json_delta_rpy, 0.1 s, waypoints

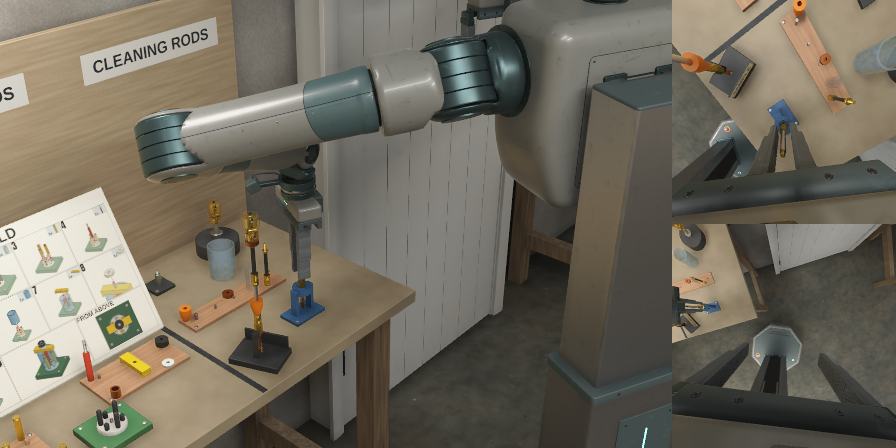R 362 -28 456, 0 0 -100, 0 -100 0, 128. L 399 373 107, 0 0 -100, 100 -1 0, 22. Base. Camera -1003 885 1032, 81 -34 -48, -40 -92 -2

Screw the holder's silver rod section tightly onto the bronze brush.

{"right": {"position": {"x": 0.3, "y": -0.1, "z": 0.2}, "rotation": {"roll": 0.1, "pitch": -0.1, "yaw": 0.0}}, "left": {"position": {"x": -1.0, "y": -0.1, "z": 0.6}, "rotation": {"roll": 0.1, "pitch": -0.4, "yaw": 16.5}}, "base": {"forward": 0.4, "left": -0.2, "turn_left": 0.0}}
